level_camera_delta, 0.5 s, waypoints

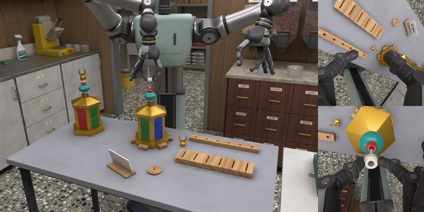R -47 330 1221, 0 100 0, -99 0 17, 17, tips 0 -18 144, 23 81 144, 0 17 146, -23 79 145. L 331 245 1062, -38 90 -22, -90 -41 -14, 40, tips 0 30 145, 23 -103 129, 0 -28 147, -23 -102 129. Base. Camera 1489, -1 36 93, 100 2 0

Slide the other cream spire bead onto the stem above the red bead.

R500510500500500500486t500512496i500500500m500481492r500500500 L500500500500500500501t500500500i500501500m500499500r500501501 B500500500
